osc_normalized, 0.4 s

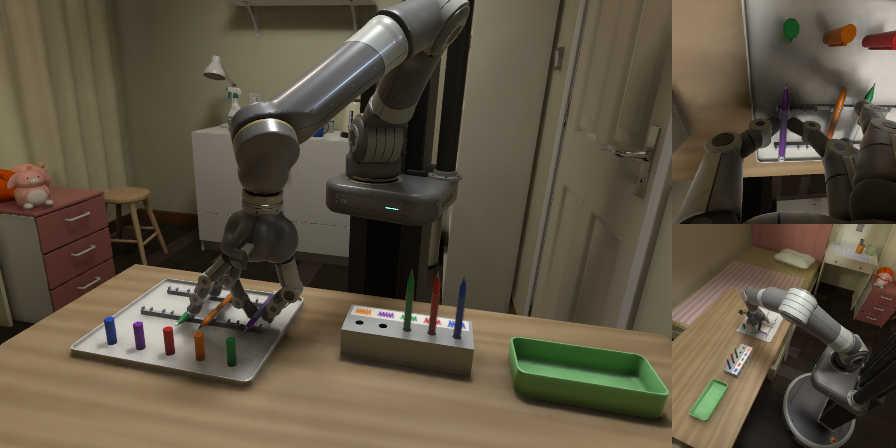R 601 26 40, -5 -10 -99, 24 -97 9, 6, tips 0 -16 175, 30 99 174, 0 14 177, -30 95 176. Camera 1128 422 406, -85 -42 -32, -45 89 2

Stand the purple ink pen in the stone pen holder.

[0.022, 0.062, 0.426, 0.173, -0.157, 0.076, 1.00, 0.000, 0.000, 0.000, 0.000, -0.027, 0.011, 0.000, 0.000, 0.000, 0.000, 0.000, 0.000]
